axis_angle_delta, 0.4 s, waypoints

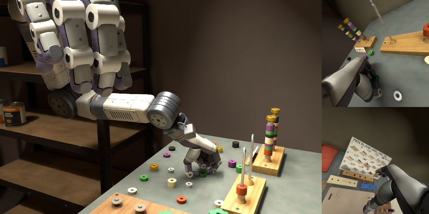R 633 53 356, 0 0 -100, 100 0 0, 96, tips 15 -12 123, 21 106 124, 4 106 125, -13 107 122, -28 104 102. L 407 524 -4, 0 0 -100, -37 -93 0, 11, tips 17 -28 106, 18 -63 108, 6 -43 74, -10 -40 66, -22 -39 60. Camera 870 -72 387, -70 67 -25, 69 72 0

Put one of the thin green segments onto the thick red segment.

right position: 0.0 0.0 0.0
left position: 0.0 0.0 -0.1; rotation: -0.65 0.75 -0.12 0.1; gripper: 0.0; thumb: 0.1 -0.5 -0.2; index: 0.1 0.4 -0.2; middle: 0.0 0.0 -0.3; ring: 0.0 0.0 -0.3; little: 0.1 0.0 -0.3
